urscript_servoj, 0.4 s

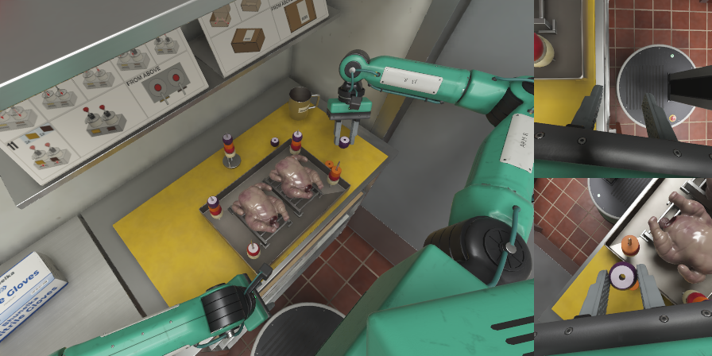R joints 99 81 -102 106 -66 98 -114, 433 -452 209, -32 28 -90, 65 76 0, 34. L joints 83 31 -110 138 -118 54 12, 300 6 91, -7 -43 -90, -98 17 0, 49. Torso joints 746. Base. Camera 212 73 856, 38 -36 -86, -69 -72 0
servoj([1.7352, 1.4167, -1.7726, 1.8422, -1.1580, 1.7076, -1.9897]) # right
rq_move(176) # right
servoj([1.4459, 0.5467, -1.9174, 2.4114, -2.0525, 0.9461, 0.2133]) # left
rq_move(141) # left
set_torso([0.746])
set_base([0.000, 0.000, 0.0000])

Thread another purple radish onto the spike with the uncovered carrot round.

servoj([1.7306, 1.4231, -1.7700, 1.8912, -1.1544, 1.6878, -1.9503]) # right
rq_move(187) # right
servoj([1.4480, 0.5481, -1.9163, 2.4135, -2.0509, 0.9463, 0.2133]) # left
set_base([0.000, 0.000, 0.0002])
